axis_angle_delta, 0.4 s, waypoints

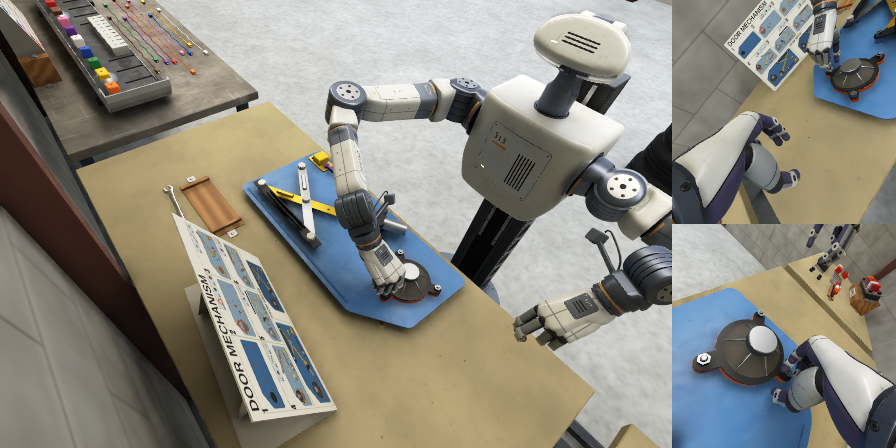R 536 11 55, 0 0 -100, -14 99 0, 14, tips 15 26 124, 15 67 125, 6 44 74, -10 40 66, -21 39 59. L 421 299 162, 0 -1 -100, -91 42 0, 47, tips 15 -16 124, 24 -78 125, 6 -78 125, -10 -41 66, -21 -39 60. Base. Camera 943 269 826, -43 -47 -77, -79 62 6

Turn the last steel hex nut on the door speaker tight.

right position: 0.4 0.3 0.0; rotation: -0.05 -0.39 -0.92 0.7; gripper: 1.3; thumb: 0.0 0.0 0.0; index: -0.4 -0.3 -0.1; middle: 0.0 -0.1 -0.1; ring: 0.0 0.0 0.0; little: 0.0 0.0 0.0
left position: 0.1 0.0 0.0; rotation: -0.27 0.11 -0.96 0.4; gripper: 4.7; thumb: 0.0 0.0 0.0; index: 0.0 0.0 0.0; middle: 0.0 -0.1 0.0; ring: 0.0 0.0 0.0; little: 0.0 0.0 0.0
base: 0.0 0.0 0.0
